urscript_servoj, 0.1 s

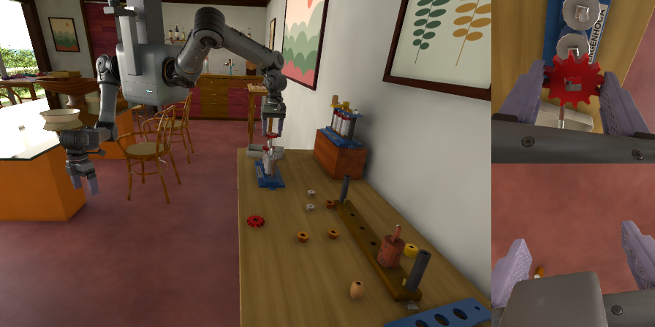R joints 21 -10 -40 84 21 -108 20, 461 42 783, 0 0 -100, 0 -100 0, 94. L joints 130 40 75 116 65 21 -47, -6 649 996, 0 0 -100, 47 -88 0, 55. Torso joints 375. Base. Camera 984 996 1303, -83 -39 -40, -44 90 4
servoj([0.3669, -0.1704, -0.6919, 1.4715, 0.3606, -1.8791, 0.3577]) # right
rq_move(0) # right
servoj([2.2668, 0.7054, 1.3008, 2.0255, 1.1421, 0.3627, -0.8174]) # left
rq_move(105) # left
set_torso([0.375])
set_base([0.000, 0.000, 0.0000])

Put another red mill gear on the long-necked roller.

servoj([2.2540, 0.7172, 1.3309, 2.0308, 1.1263, 0.3380, -0.8307]) # left
rq_move(138) # left
